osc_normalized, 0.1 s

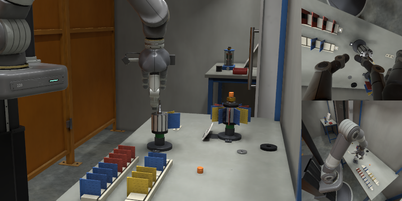R 418 296 1046, -8 11 -99, -61 78 14, 14, tips 0 -19 176, 30 124 157, 0 18 178, -30 123 158. Base. Camera 1180 -692 1296, -61 77 -20, 79 62 0

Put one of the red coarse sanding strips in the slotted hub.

[-0.005, -0.124, -0.055, 0.012, -0.006, -0.054, 0.82, 0.000, 0.000, 0.000, 0.000, 0.000, 0.000, 0.000, 0.000, 0.000, 0.000, 0.000, 0.000, 0.000, 0.000, 0.000]
